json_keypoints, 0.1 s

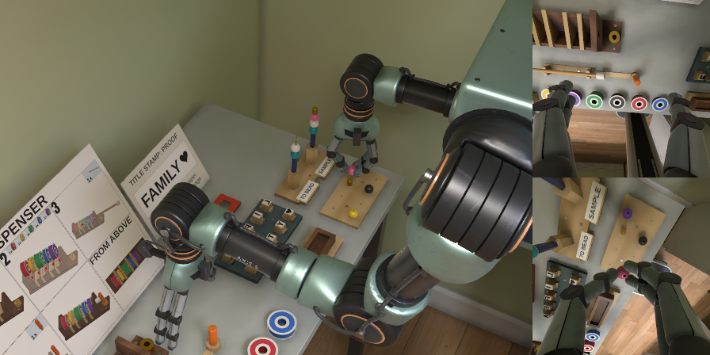R 389 -322 913, 0 0 -100, -91 -40 0, 8, tips 0 -13 145, 12 11 146, -12 13 147. L 486 174 971, 0 0 -100, 0 -100 0, 126, tips 0 75 145, 12 -74 147, -12 -74 147. Base. Camera 15 868 2127, 30 -63 -71, -89 -45 2
{"right": {"points": [389.0, -322.1, 1032.7, 401.9, -316.2, 912.8, 376.3, -327.5, 912.7], "thumb": [0.0, -13.0, 145.2], "index": [11.5, 11.3, 145.8], "middle": [-11.5, 12.8, 146.6]}, "left": {"points": [486.5, 174.3, 1091.0, 486.3, 101.3, 970.9, 486.3, 247.4, 971.1], "thumb": [0.0, 75.2, 145.4], "index": [11.5, -74.1, 146.5], "middle": [-11.5, -74.1, 146.5]}, "base": [0.0, 0.0, 0.000]}

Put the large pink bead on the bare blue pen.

{"right": {"points": [424.1, -317.4, 1075.6, 433.1, -313.0, 955.6, 414.8, -321.2, 955.6], "thumb": [0.0, -5.0, 142.1], "index": [11.5, 6.5, 143.9], "middle": [-11.5, 5.0, 143.8]}, "left": {"points": [487.2, 174.6, 1090.6, 487.1, 101.6, 970.6, 487.1, 247.7, 970.6]}, "base": [0.1, 0.1, 0.000]}
